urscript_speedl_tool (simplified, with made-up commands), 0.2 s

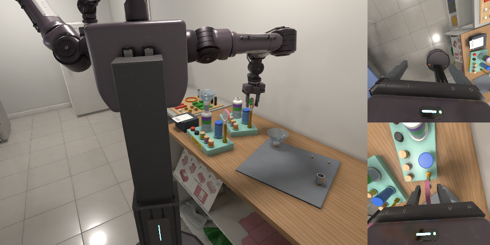R 361 477 1153, 0 100 0, 99 0 11, 42. L -452 157 1167, 0 100 0, 99 0 12, 110. Base. Camera 662, -2 44 90, 100 5 0

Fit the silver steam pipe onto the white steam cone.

right: speedl(in_tool([0.001, 0.003, -0.058, 0.00, 0.00, 0.00]), a=5)
right: rq_move(157)
left: speedl(in_tool([0.000, 0.000, 0.000, 0.00, 0.00, 0.00]), a=5)
left: rq_move(0)
set_base([0.000, 0.000, 0.00])
